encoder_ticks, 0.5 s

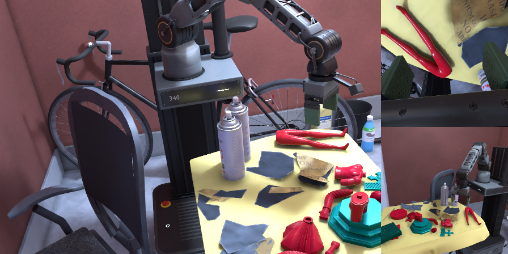R joints -36 51 72 0 57 -6, 521 338 944, 1 0 -100, 67 -74 1, 94. Torso joints 547. Camera 1487 -65 1486, -88 4 -47, 11 99 -13
1634,2626,2862,2043,2696,1983,94,547

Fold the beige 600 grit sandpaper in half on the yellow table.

done
